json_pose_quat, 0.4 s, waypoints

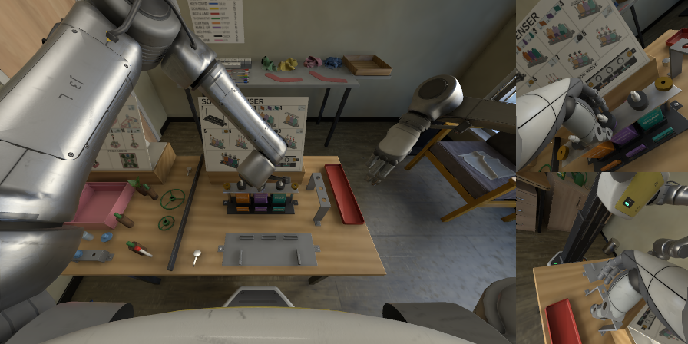R 465 -370 273, -1 0 -100, -64 77 1, 51, tips 13 17 134, 26 84 135, 7 84 136, -11 43 71. L 523 -11 149, 1 1 -100, -100 3 0, 31, tips 14 -24 134, 26 -72 135, 6 -71 135, -11 -46 60. Base. Head 0 50. Camera 132 -3 685, 64 0 -77, 0 -100 0
{"right": {"position": [0.465, -0.370, 0.273], "rotation": [0.003, 0.339, -0.941, -0.002], "gripper": 0.051, "thumb": [0.013, 0.017, 0.134], "index": [0.026, 0.084, 0.135], "middle": [0.007, 0.084, 0.136], "ring": [-0.011, 0.043, 0.071]}, "left": {"position": [0.523, -0.011, 0.149], "rotation": [0.006, -0.698, 0.716, 0.003], "gripper": 0.031, "thumb": [0.014, -0.024, 0.134], "index": [0.026, -0.072, 0.135], "middle": [0.006, -0.071, 0.135], "ring": [-0.011, -0.046, 0.060]}, "base": [0.000, 0.000, 0.000], "head": [0.001, 0.874]}

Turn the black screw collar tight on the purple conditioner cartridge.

{"right": {"position": [0.466, -0.371, 0.273]}, "left": {"position": [0.523, -0.012, 0.148], "rotation": [0.001, -0.895, 0.447, 0.003], "gripper": 0.036, "thumb": [0.014, -0.022, 0.133], "index": [0.026, -0.076, 0.135], "middle": [0.006, -0.075, 0.135], "ring": [-0.011, -0.046, 0.061]}, "head": [0.002, 0.873]}
